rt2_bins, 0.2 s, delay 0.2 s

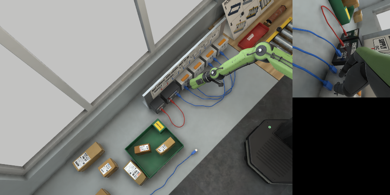R 261 -735 79, -11 -55 -83, 98 -18 -1, 8, tips 15 30 124, 15 64 126, 7 43 74, -10 40 66. Base. Camera 745 -315 1621, -13 -34 -93, -72 68 -15

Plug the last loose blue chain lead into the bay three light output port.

0 129 131 127 121 127 99 233 128 128 128 128 128 128 128 128 128 128 128 128 128 128 128
